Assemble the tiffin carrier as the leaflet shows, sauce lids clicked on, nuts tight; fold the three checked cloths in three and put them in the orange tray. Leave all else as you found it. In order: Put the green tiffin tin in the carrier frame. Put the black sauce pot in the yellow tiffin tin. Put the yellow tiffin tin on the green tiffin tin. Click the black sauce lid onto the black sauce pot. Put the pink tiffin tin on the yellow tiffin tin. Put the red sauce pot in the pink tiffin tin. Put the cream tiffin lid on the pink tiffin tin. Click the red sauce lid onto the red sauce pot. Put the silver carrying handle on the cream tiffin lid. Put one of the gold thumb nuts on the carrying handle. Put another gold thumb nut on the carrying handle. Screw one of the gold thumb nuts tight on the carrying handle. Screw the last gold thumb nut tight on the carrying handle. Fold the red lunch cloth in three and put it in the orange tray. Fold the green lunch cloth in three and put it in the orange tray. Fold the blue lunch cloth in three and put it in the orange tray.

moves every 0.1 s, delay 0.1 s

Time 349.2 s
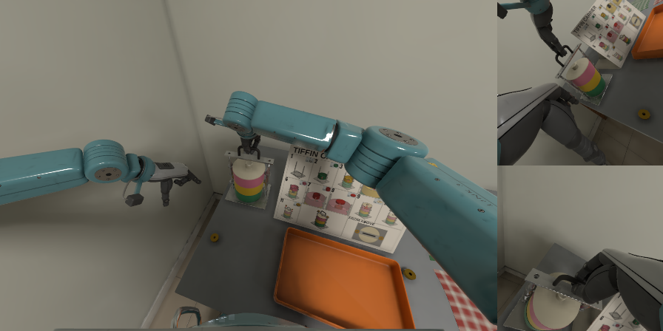C546 R501594359489599503548503588000t515542622i521551624m504549624e561552305 L450608326500600500431500428071t515512623i515396624m506456575e376545267 E500546

hold
hold
hold
hold
hold
hold
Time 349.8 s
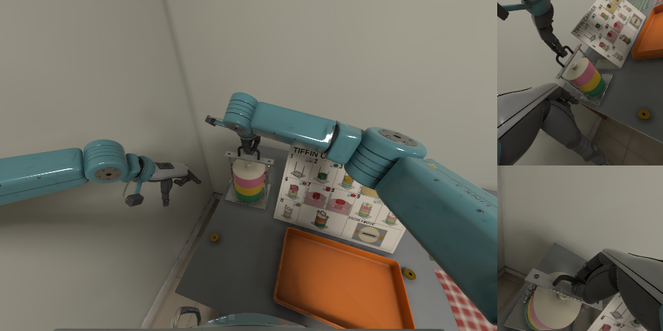C546 R501594359489599503548503587000t515542622i521551624m504549624e561552305 L450608326500600500431500428071t515512623i515396624m506456575e376545267 E500546

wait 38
R500500500
R500501500501501500500
R500502500
R500503500
R500503500
R500502500
R500502500
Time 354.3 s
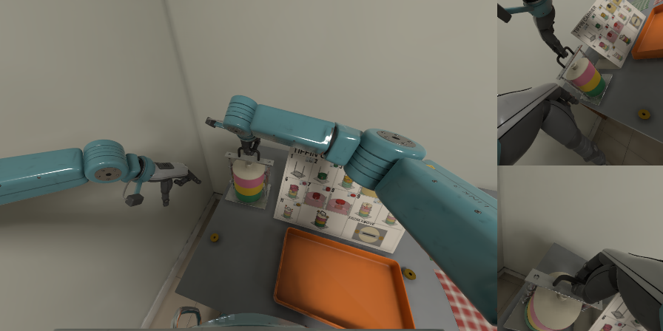C546 R501595359489599504549502587000t515542622i521551624m504549624e561553305 L450608326500600500431500428071t515512623i515396624m506456575e376545267 E500546

R500502500
R500502500
R500502500
hold
hold
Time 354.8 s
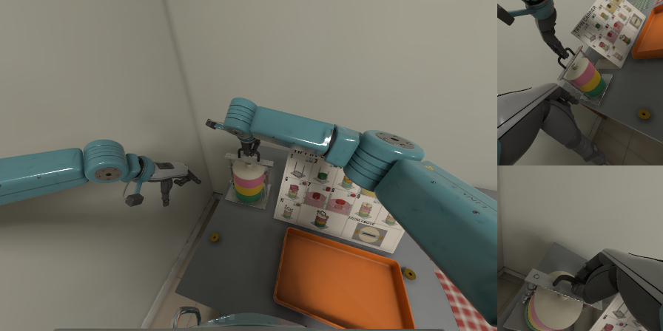C546 R501597359489599504549502587000t515542622i521551624m504549624e561554305 L450608326500600500431500428071t515512623i515396624m506456575e376545267 E500546

hold
hold
R500500500
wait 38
R500500500
R500501500
R500502500
R500503500
R500503500
R500503500
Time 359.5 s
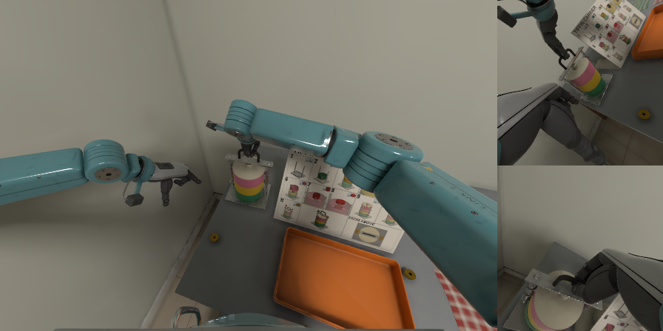C546 R501598359489599504549502587000t515542622i521551624m504549624e561554305 L450608326500600500431500428071t515512623i515396624m506456575e376545267 E500546

R500503500
R500504499
R500504499
R500503500
R500502500
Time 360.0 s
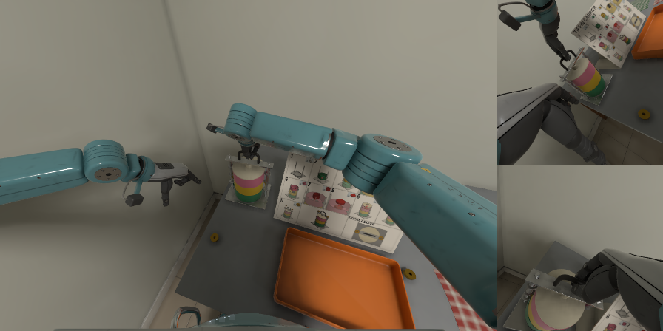C546 R501600359489599504549502587000t515542622i521551624m504549624e561555305 L450608326500600500431500428071t515512623i515396624m506456575e376545267 E500546

R500502500
hold
R500501500
Rt502509497
hold
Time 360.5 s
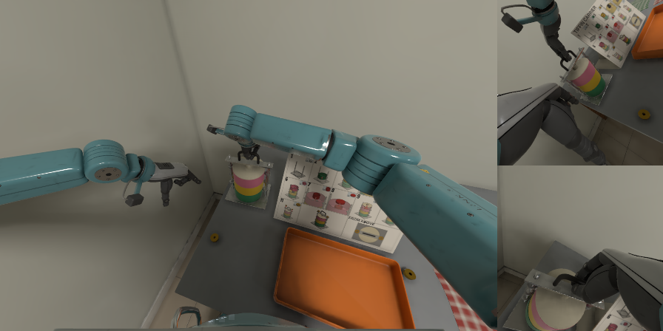C546 R501601359489599504549502587000t515542622i521551624m504549624e561556305 L450608326500600500431500428071t515512623i515396624m506456575e376545267 E500546

Rt500496502i500502501m500502501
Rt500499502i500499501
Ri500499501
Rt501499500i500501500
Rt501507497i499496498m500498499
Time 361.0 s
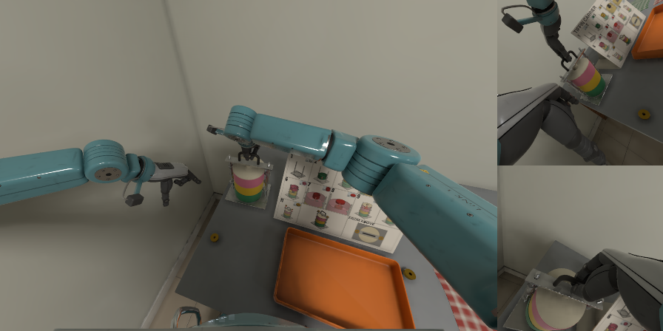C546 R501601359489599504549502587000t515540624i521552625m504550625e561556305 L450608326500600500431500428071t515512623i515396624m506456575e376545267 E500546

Rt502513495i499492496m500496498
Rt502515495i499490496m501495498
Rm501495498
hold
hold
hold
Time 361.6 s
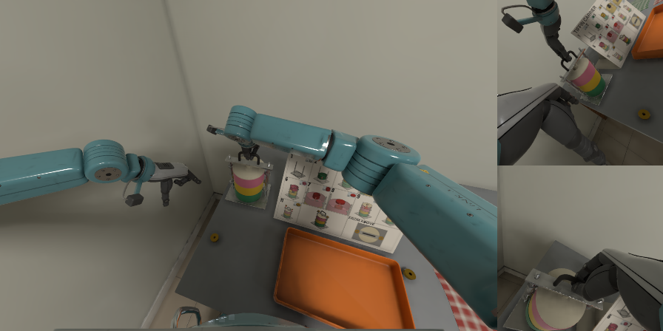C546 R501601359489599504549502587000t515543623i521551625m505548624e561556305 L450608326500600500431500428071t515512623i515396624m506456575e376545267 E500546

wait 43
Rt501508497i499494498m500497499
Rt500502500i500499500m500499500
Rt500499500i500501500m500501500
Rt500499500i500501500m500502500
Rt500498500i500502500m500503500
Rt500491500i500508500m500509500
Rt500485501i500513500m500513501
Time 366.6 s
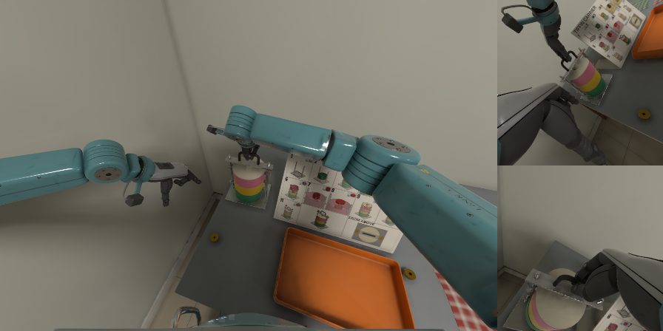C546 R501601359489599504549502587000t515541624i521554625m505551625e561556305 L450608326500600500431500428071t515512623i515396624m506456575e376545267 E500546

Rt500481500i500517500m500516500
Rt500487500i500513500m500514500
Rm500510500
hold
hold
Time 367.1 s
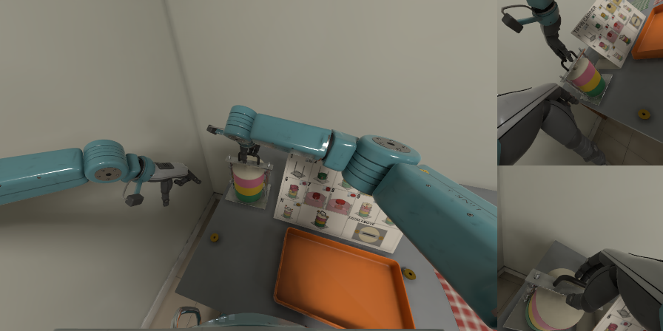C546 R501601359489599504549502587034t515522624i521572625m505571625e561556305 L450608326500600500431500428071t515512623i515396624m506456575e376545267 E500546

hold
hold
R500498500
R500492500
R500485499
R500476498
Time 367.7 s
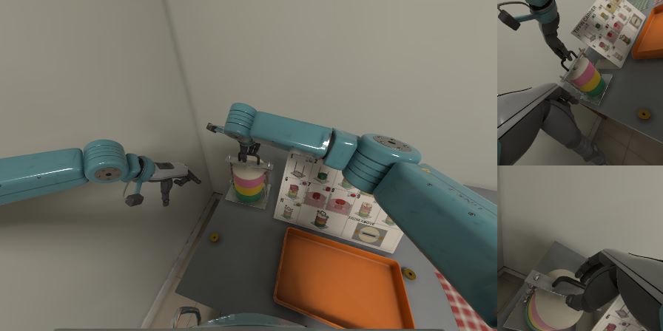C546 R501598359489599504549502587036t515521624i521572625m505572625e561555305 L450608326500600500431500428071t515512623i515396624m506456575e376545267 E500546

R500473494500499499500
R501479485500494498500
R502489475499490496500
R503498466499488495500e517494500
R503505461498487494500e517490500 L501501499t500492501i500505501
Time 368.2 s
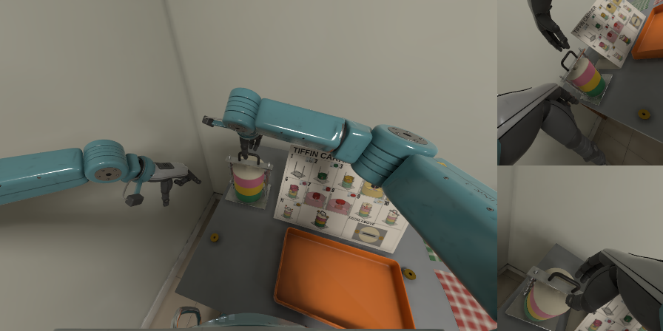C546 R502589351492600503540501591036t515521624i521572625m505572625e564551305 L450608326500600500431500428071t515512623i515396624m506456575e376545267 E500546

R508513461498487494500e519496499 L502504497t500486501i500511501
R513520464498489495500e520506497 L505508495500499500500t500485500i500512501
R518526469499494497500e522513495 L508513493t500488494i500507499
R521530474499498499500 L510518490500499500500t500488488i500508491
R522532477499499500500 L512522487500498500500t501489484i500509486
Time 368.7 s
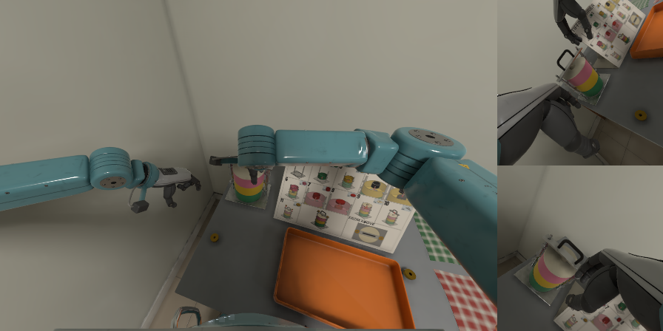C546 R510600331500600501524499597036t515521624i521572625m505572625e577553303 L453613323500600500432500427043t515492619i515412624m506456575e377548268 E500546

R522532478 L513524486500497500500t501490487i501511483
R523533479 L514524486t500495493i501508489
R523533479 L514524486500498500500t500497497i501503495
R524532479e522513487 L514524486500497500500t500498499i500498500
R525530478 L514525486t500495499i500501499m500500499
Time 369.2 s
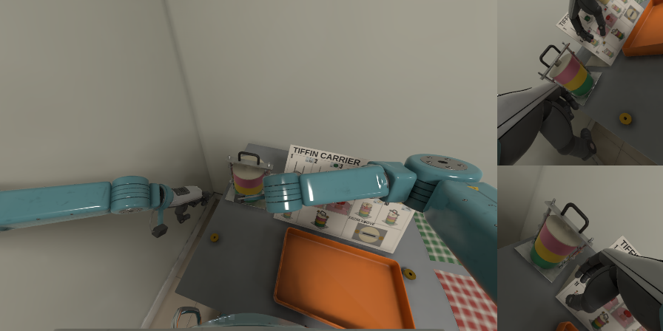C546 R522617319500600500523500597036t515521624i521572625m505572625e589563297 L460626316500600500436500424028t516482606i517423608m506456575e380557270 E500546

R528527479 L513526487500498500500t500499500i500501499
R532523479 L512527488t500498500i500505499
R537517480500501500500 L512527490t500496499i500507498m500500497
R539512481500502500500e534498477 L510527492t500502500i500500501m501500500
R540510482500503500500e534494476 L508525494t500502501i500498501m500500501
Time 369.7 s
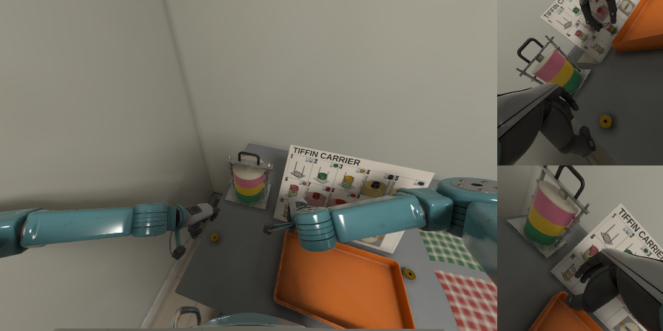C546 R538627310500600500524500597036t515521624i521572625m505572625e602567289 L466639310500600500437499422021t516478606i517428606m506456572e384566271 E500546

R540509483500503500500 L507522496t500503501
R541509482499503499500 L505516497e507509502
R541508482499503499500 L504511498e505505502
R540508481500503500500 Le502502501
R540509482500503500500
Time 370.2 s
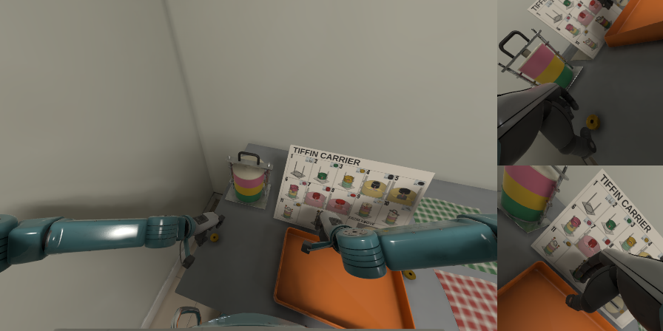C546 R561632299500600500530500596036t515521624i521572625m505572625e623562269 L469648308500600500437499422025t516481607i517425608m506456574e388573272 E500546

R541508483500503500500
R542506483500504500500
R542505484500506500500
R542504485500508500500
R543503486500509500500
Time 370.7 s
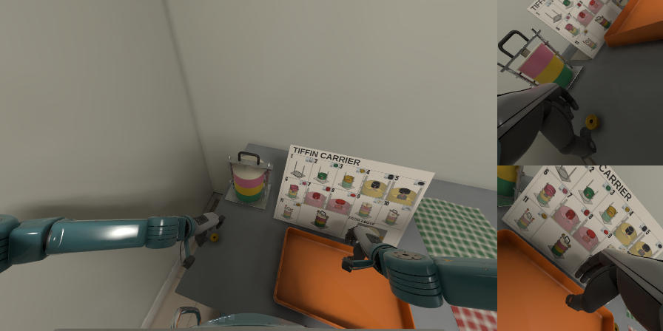C546 R581635292500600500537500593036t515521624i521572625m505572625e633555251 L469648308500600500437500422025t516481607i517425608m506456574e388572272 E500546

R543502485500509500500
R543502485500509500500
R542502486500510499500
R542502486500510499500
R542502488500510500500
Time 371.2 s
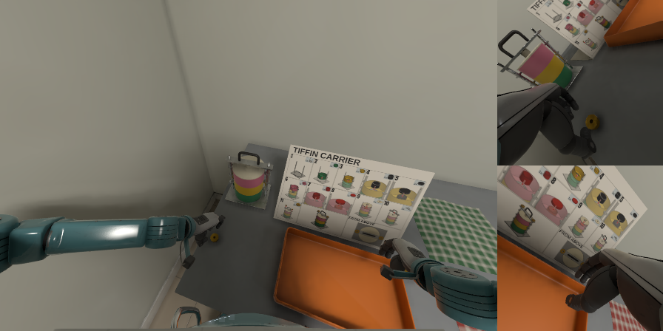C546 R603637284500600500552500585036t515521624i521572625m505572625e638544232 L469648308500600500437500422025t516481607i517425608m506456574e388572272 E500546

R542504490500510500500e499488477
R541507494500510500500e498495484
R537509499500508500500
R531509502500507500500
R524507503500506500500
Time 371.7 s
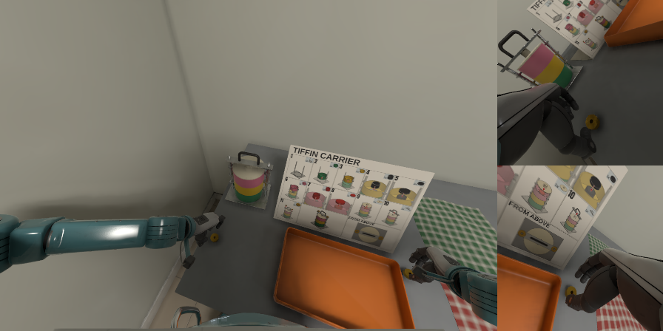C546 R624640281500600500566500576036t515521624i521572625m505572625e637539222 L469648309500600500437500422025t516481607i517425608m506456574e388572272 E500546

R516505503500504500500
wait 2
R500500500
hold
R500500500
Rt500498501i499503501m500499499
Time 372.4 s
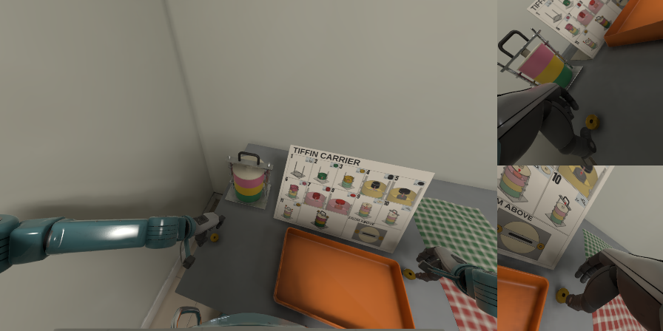C546 R630642282500600500569500572036t515521624i521572625m505572625e637539222 L469648308500600500437500422025t516481607i517425608m506456574e388572272 E500546

Rt500490502i498512502m500488492
Rt500478501i496522501m501476475
Rt500472499i495524499m501476462
Rt501476497i496521496m503485460
Rm502494477
Rt500494498i499506498m500497491
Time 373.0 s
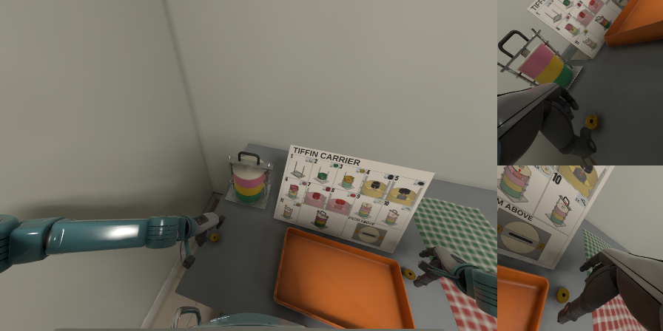C546 R630642282500600500569500572066t515491624i516602625m506544582e637539222 L469648308500600500437500422025t516481607i517425608m506456574e388572272 E500546

Rm500500495
hold
Rm500501497
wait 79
R500501500t500508502i500491502 L500501500
R500502499t500514502i500486502
